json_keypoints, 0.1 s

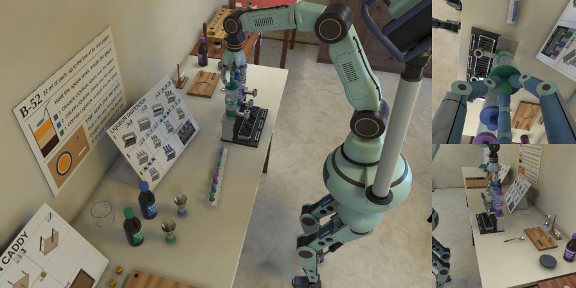R 511 -88 283, 0 4 -100, 97 -26 -1, 13, tips 0 -12 145, 14 9 146, -12 8 145. Base. Camera 242 1126 1094, 20 -71 -68, -96 -27 0
{"arm": {"points": [511.1, -92.6, 402.9, 495.6, -83.3, 283.1, 527.1, -91.7, 282.8], "thumb": [0.0, -12.4, 145.1], "index": [13.5, 8.7, 145.7], "middle": [-12.1, 8.0, 144.5]}, "base": [0.0, 0.0, 0.000]}

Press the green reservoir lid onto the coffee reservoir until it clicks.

{"arm": {"points": [511.4, -92.5, 405.5, 494.5, -83.1, 285.8, 528.0, -92.0, 285.3], "thumb": [0.0, 10.4, 131.2], "index": [-16.4, -9.7, 123.4], "middle": [14.9, -8.6, 124.2]}}
